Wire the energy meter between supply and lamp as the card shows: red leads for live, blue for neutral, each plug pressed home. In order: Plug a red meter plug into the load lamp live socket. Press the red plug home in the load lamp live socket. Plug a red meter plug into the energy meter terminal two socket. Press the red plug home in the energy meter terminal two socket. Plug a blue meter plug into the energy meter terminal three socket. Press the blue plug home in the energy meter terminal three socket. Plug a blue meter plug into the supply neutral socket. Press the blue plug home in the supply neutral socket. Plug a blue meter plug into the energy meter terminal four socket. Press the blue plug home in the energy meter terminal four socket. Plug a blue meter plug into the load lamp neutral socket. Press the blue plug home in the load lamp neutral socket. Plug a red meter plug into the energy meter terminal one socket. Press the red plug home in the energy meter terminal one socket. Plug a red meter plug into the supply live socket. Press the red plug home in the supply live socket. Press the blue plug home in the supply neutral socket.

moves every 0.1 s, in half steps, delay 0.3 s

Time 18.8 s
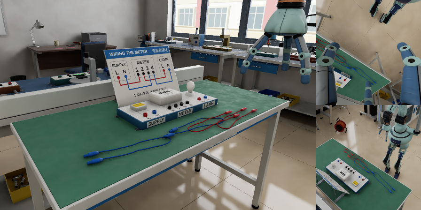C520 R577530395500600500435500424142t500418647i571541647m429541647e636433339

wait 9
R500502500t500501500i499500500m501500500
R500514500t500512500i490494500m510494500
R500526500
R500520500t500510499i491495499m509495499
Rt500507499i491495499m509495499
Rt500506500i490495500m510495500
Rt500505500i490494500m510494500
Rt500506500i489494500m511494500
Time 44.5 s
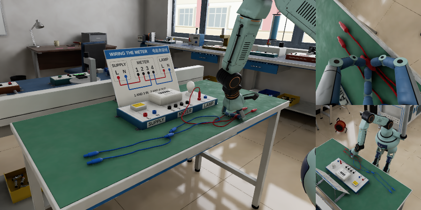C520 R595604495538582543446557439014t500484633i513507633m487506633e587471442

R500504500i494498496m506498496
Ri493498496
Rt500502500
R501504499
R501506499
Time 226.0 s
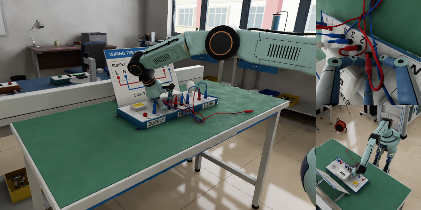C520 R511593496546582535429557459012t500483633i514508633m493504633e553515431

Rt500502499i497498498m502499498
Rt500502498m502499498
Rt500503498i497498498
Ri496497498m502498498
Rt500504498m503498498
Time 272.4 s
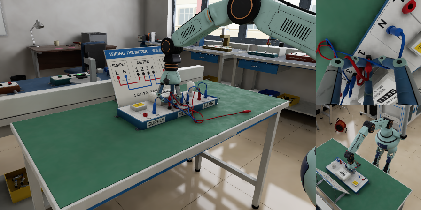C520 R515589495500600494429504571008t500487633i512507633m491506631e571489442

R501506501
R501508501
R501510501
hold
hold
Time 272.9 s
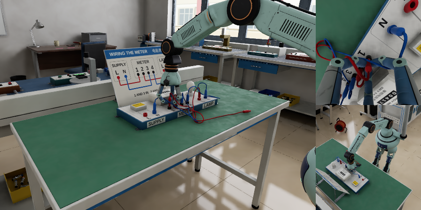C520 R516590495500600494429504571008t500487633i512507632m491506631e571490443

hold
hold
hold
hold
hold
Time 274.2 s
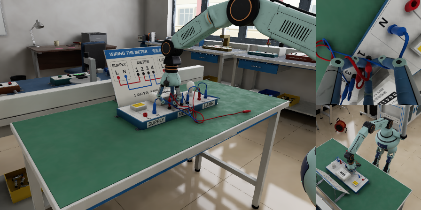C520 R516591495500600494429504571008t500488632i512507633m491505631e571491443

R501522501
R501524501
hold
hold
R501512501
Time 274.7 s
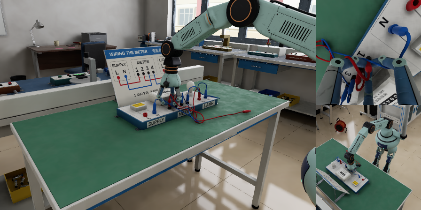C520 R516593495500600494430504571008t500488632i512507632m491506631e570492443

R501506501
R501502501
R501500501
hold
R501500501
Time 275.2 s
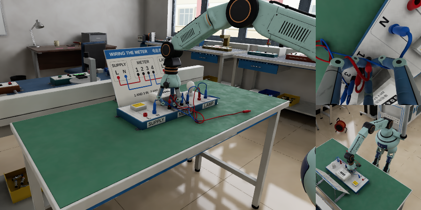C520 R516593495500600494430504571008t500488632i512507632m491506631e570492443

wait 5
Rt500517487i478487480m519488482
Rt500508493i487492489m509494491
Rt500497498i500500497m497501499
Rt500493500i505503500m492504501
Rt500493501i506503500m491505502
Rt500494501i505503501
Rt500496501m497501501
hold
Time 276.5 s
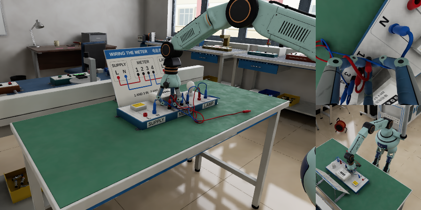C520 R516593495500600494430504571016t500483632i515508632m487508631e570492443

hold
Rt500500501
R500498500t500503499i498499499m502499499
R500492500t500505497i495498497m505497497
R500486500501500501500t500502500i497499500m502499500
R499480499503500500500t500490509i507505508m491505508
R500476497504500499500t500477514i521513514m481511512
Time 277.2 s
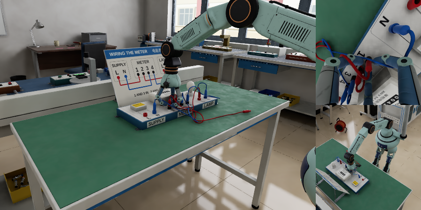C520 R516593495500600494430504571024t500479633i518510633m483510632e570492443

R500472497504500499500t500473512i524514513m477513512
R500474497504500502500t500477506i522513508m476513509
R499478499504500502500t500484501i516509503m480511505
R499484499504500499500t500493498i510506501m485508502
R499488499t500499497m498501500
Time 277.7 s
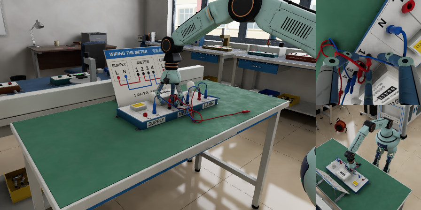C520 R516587495500600497430503571058t500462645i533519644m470518643e571487441

R499492499t500503497m505497499
R500494500t500503499i499501499m507496499
R500494500t500502502i498500499
Rt500501503i497500499
R500496500i497500500
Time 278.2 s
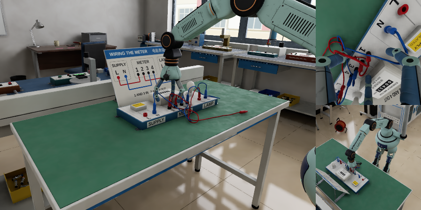C520 R515583495500600499430501571090t500450644i548527648m454527647e572484440

R500496500i496500500
R500494500
R500494500i497500499
R500490500i497500499
R500484500i498500499
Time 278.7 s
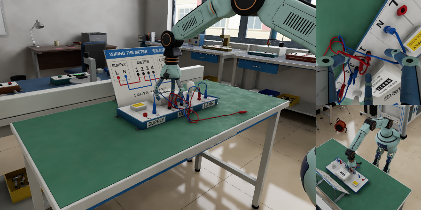C520 R515582495500600499430501571083t500452646i544525647m458524647e572483439

R500478500
R500470500
R500464500i500501500
R500462500i501500501
R500472500
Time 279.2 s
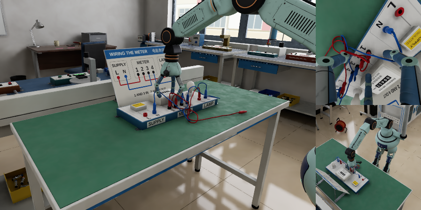C520 R515578495500600499430501571080t500452646i541524646m458524647e572482439

hold
hold
hold
R500500500
hold
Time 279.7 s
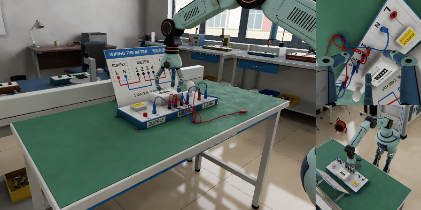C520 R515571495500600499430500571081t500452646i542524647m458524647e574478438

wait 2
R510484502503494497500t500509495i490494491m510494492
R524470502503488494500t500512491
R554474505502482490500t500511490i488493487m512493487
R580488510502474485500t500512491i490494492m510494492
R594498513502470482500i490494496m510494495
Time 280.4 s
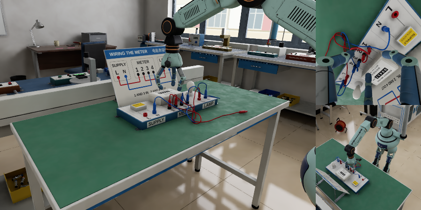C520 R517568495501600501427501569068t500457644i535521643m464521643e574478437

R599504512502468482500t500506497i491495499m509495498
R601508512502466479500t500503499i495497499m505497499
R601508512501464477500t500503499i495497499m505497499
R603508514499464476500t500506500m504498500
R604510512497464476500t500506500
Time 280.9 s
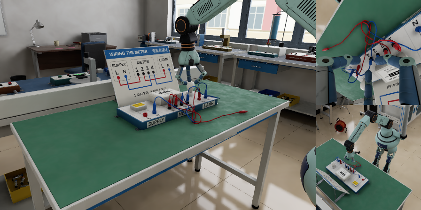C520 R540567498515599505413511548034t500472633i520512633m479512633e582468435

R603510514495464474500
R601510512495464474500t500499500
R600516513495466474500t500501499i496498499m504498498
R597526513492468474500t500502500i500500501m500499500
R589544513491468476500t500502499i498499499m502498499
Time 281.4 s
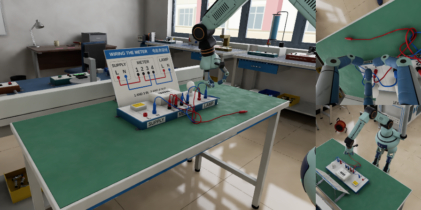C520 R569569501533594510406531516024t500479633i517510632m483510633e589462435

R577562513491470476500t500502501i502501501m498501501
R558576512492472477500
R536580510492478480500
R521566505495484486500
R511546503497490491500
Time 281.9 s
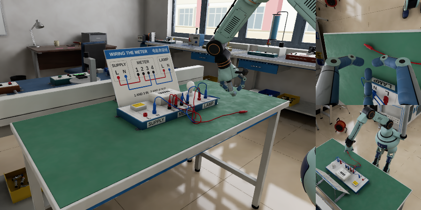C520 R594580504549586516415551485021t500481633i516509632m484509632e593464440

R504524502
hold
hold
hold
R500500500
